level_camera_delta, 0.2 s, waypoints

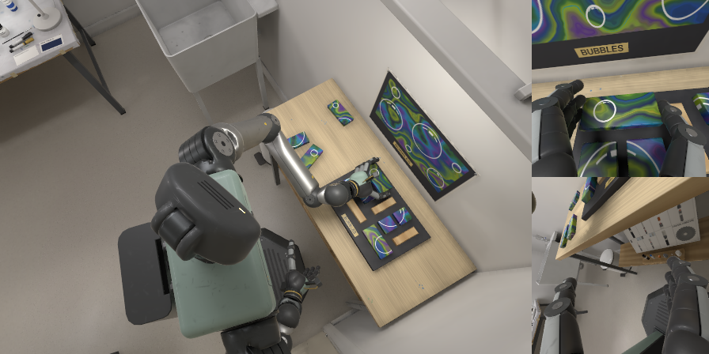R 25 1223 120, 23 53 82, 50 66 -57, 126, tips 0 -75 145, 23 74 147, 0 74 147, -23 74 147. L 312 1160 398, 75 52 42, 39 16 -91, 105, tips 0 64 145, 23 -60 147, 0 -59 147, -23 -62 146. Base. Camera 1221, -8 94 33, 100 9 0

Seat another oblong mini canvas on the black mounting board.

R500500500500500500500 L500511501499501499501t500501500i500500500m500500500r500499500 B500500500
